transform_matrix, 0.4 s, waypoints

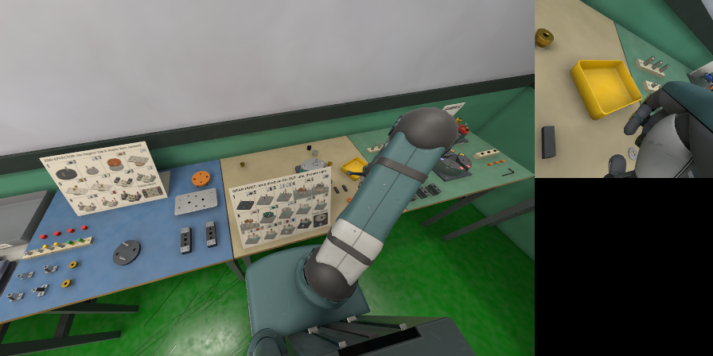R 431 -410 93, -5 -7 -100, 74 -67 1, 16, tips 16 24 106, 18 67 106, 6 43 73. Base. Camera 13 157 818, 59 -12 -80, -20 -98 0
matrix: 0.671 0.740 -0.051 0.431 0.736 -0.673 -0.074 -0.410 -0.089 0.012 -0.996 0.093; gripper: 0.016; thumb: 0.016 0.024 0.106; index: 0.018 0.067 0.106; middle: 0.006 0.043 0.073
base: 0.000 0.000 0.000

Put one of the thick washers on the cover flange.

matrix: 0.858 0.513 0.003 0.301 0.513 -0.858 0.000 -0.372 0.002 0.001 -1.000 0.036; gripper: 0.019; thumb: 0.016 0.023 0.107; index: 0.016 0.071 0.107; middle: 0.006 0.043 0.074
